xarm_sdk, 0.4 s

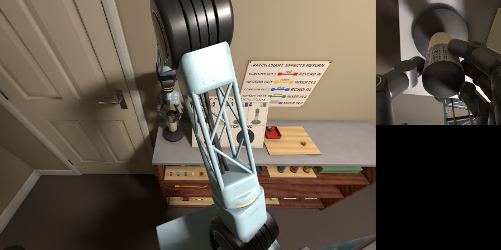R 689 38 997, 0 0 -100, -28 -96 0, 45, tips 0 -29 176, 30 20 176, 0 39 178, -30 22 177. Camera 17 177 1623, 65 -24 -72, -34 -94 0
arm.set_servo_cartesian([689.4, 38.2, 997.1, -179.9, -0.2, -16.1])
arm.set_gripper_position(250)
arm.move_thumb(0.0, -28.7, 175.8)
arm.move_index(30.3, 20.0, 176.0)
arm.move_middle(0.0, 39.3, 178.4)
arm.move_ring(-30.3, 21.8, 177.0)

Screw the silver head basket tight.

arm.set_servo_cartesian([689.8, 34.7, 997.8, -179.9, -0.1, -39.8])
arm.set_gripper_position(166)
arm.move_thumb(0.0, -4.6, 166.8)
arm.move_index(30.3, 15.8, 174.6)
arm.move_middle(0.0, 21.9, 175.1)
arm.move_ring(-30.3, 14.4, 174.5)
